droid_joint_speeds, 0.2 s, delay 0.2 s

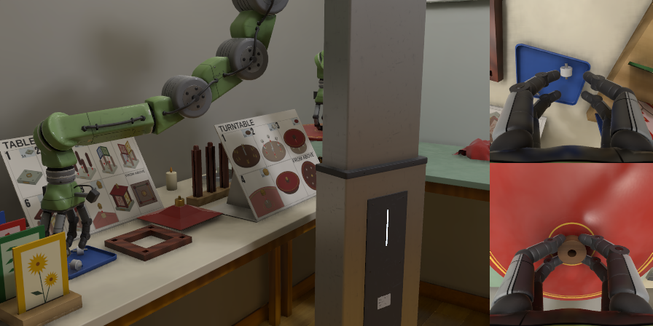R joints 25 10 48 43 135 126 0, 535 -407 167, 0 -1 -100, -36 93 -1, 17, tips 19 -15 145, 18 18 145, -18 20 145, -18 -18 145. L joints 87 19 30 36 148 103 7, 106 705 65, 0 0 -100, -59 80 0, 34, tips 18 25 146, 18 -25 147, -18 -25 147, -18 25 147. Torso joints 832. Base. Camera -1083 983 514, 83 -52 -22, -54 -84 -2

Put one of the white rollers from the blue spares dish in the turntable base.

[0.00, -0.01, 0.00, 0.00, 0.00, 0.00, 0.00, 0.99, 0.000, 0.000, 0.000, 0.000, 0.000, 0.000, 0.000, 0.000, 0.000, 0.000, 0.000, 0.000, -0.05, 0.17, -0.30, -0.12, 0.14, -0.32, 0.21, 0.73, 0.000, 0.000, 0.000, 0.000, 0.000, 0.000, 0.000, 0.000, 0.000, 0.000, 0.000, 0.000, 0.000, 0.000, 0.000, 0.00]
